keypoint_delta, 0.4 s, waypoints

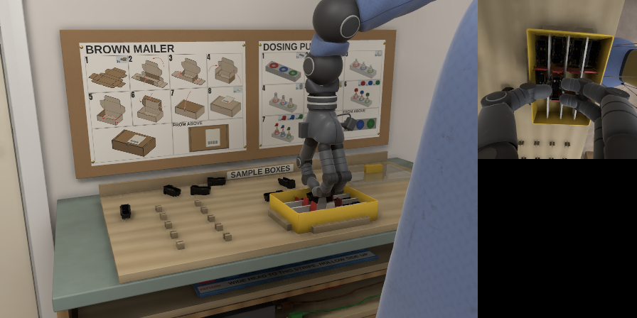R 167 300 884, 0 100 -1, 36 -1 -93, 14, tips 0 -21 159, 15 15 160, -15 15 160. Base. Camera 364, 0 25 97, 100 1 0

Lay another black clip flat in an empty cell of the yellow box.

R497483513494500519505499480t500492500i500513500m500513500 B500500500
